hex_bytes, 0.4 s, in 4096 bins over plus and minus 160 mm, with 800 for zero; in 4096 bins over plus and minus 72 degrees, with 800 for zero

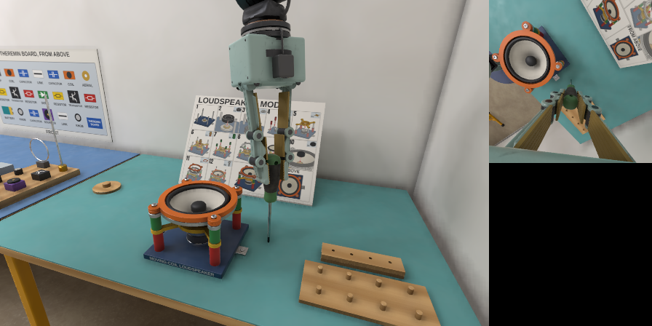R 58 201 491, 8 98 -16, 89 0 46, 31. Camera 375, 1 36 93, 100 -2 0

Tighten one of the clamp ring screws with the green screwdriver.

7E380081880492B802D68
